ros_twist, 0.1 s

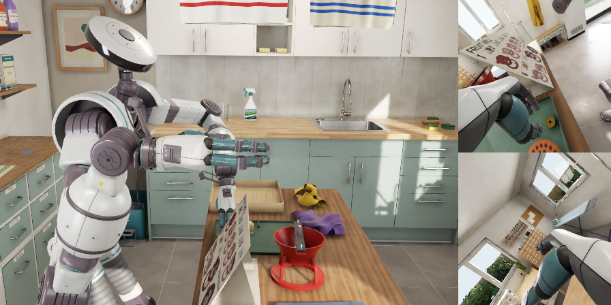R 548 -599 1394, 79 61 -6, 61 -79 3, 119, tips 21 -14 152, 30 130 154, 6 130 155. L 410 129 869, -1 0 -100, -30 95 1, 30, tips 21 -33 153, 33 -84 155, 9 -83 154. Base. Camera 640 -1474 1612, -13 96 -26, 99 13 1

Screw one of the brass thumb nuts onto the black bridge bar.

right_twist: {linear: {x: 0.000, y: 0.000, z: 0.000}, angular: {x: 0.00, y: 0.00, z: 0.00}}
right_gripper: {position: 0.119}
right_thumb: {thumb_x: 0.000, thumb_y: 0.000, thumb_z: 0.000}
right_index: {index_x: 0.000, index_y: 0.000, index_z: 0.000}
right_middle: {middle_x: 0.000, middle_y: 0.000, middle_z: 0.000}
left_twist: {linear: {x: -0.005, y: -0.001, z: -0.006}, angular: {x: 0.00, y: 0.00, z: 0.00}}
left_gripper: {position: 0.031}
left_thumb: {thumb_x: 0.000, thumb_y: 0.000, thumb_z: 0.000}
left_index: {index_x: 0.000, index_y: 0.000, index_z: 0.000}
left_middle: {middle_x: 0.000, middle_y: 0.000, middle_z: 0.000}
cmd_vel: {linear: {x: 0.000, y: 0.000}, angular: {z: 0.00}}
